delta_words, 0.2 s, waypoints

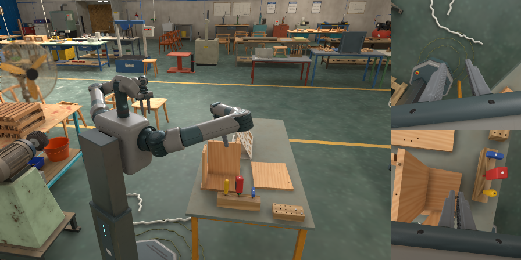R 192 857 1541, 26 96 -5, -15 0 -99, 6. L -401 804 1976, 0 100 0, 81 0 59, 42. Base. Camera 1220, -1 44 90, 100 1 0

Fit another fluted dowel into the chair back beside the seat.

R left 53 down 4 away 41 tipaway 0 close 6 L right 0 B500500500
